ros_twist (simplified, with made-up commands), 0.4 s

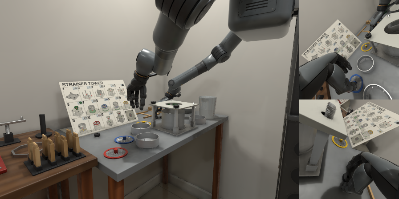R 603 -192 17, 0 -1 -100, 67 75 -1, 45, tips 16 16 123, 26 78 124, 6 78 125, -13 40 67. L 471 197 165, -2 2 -100, -94 35 2, 38, tips 17 -19 124, 26 -74 124, 6 -74 124, -13 -40 66. Base. Camera -35 775 312, 60 -79 -15, -80 -61 0

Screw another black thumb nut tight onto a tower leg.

right_twist: {linear: {x: 0.000, y: 0.000, z: 0.001}, angular: {x: 0.00, y: 0.00, z: 0.00}}
right_gripper: {position: 0.033}
right_thumb: {thumb_x: 0.000, thumb_y: 0.023, thumb_z: 0.000}
right_index: {index_x: -0.001, index_y: -0.020, index_z: 0.000}
right_middle: {middle_x: 0.000, middle_y: -0.022, middle_z: 0.000}
right_ring: {ring_x: 0.000, ring_y: 0.000, ring_z: 0.000}
left_twist: {linear: {x: 0.000, y: 0.000, z: 0.000}, angular: {x: 0.00, y: 0.00, z: 0.00}}
left_gripper: {position: 0.038}
left_thumb: {thumb_x: 0.000, thumb_y: 0.000, thumb_z: 0.000}
left_index: {index_x: 0.000, index_y: 0.000, index_z: 0.000}
left_middle: {middle_x: 0.000, middle_y: 0.000, middle_z: 0.000}
left_ring: {ring_x: 0.000, ring_y: 0.000, ring_z: 0.000}
cmd_vel: {linear: {x: 0.000, y: 0.000}, angular: {z: 0.000}}
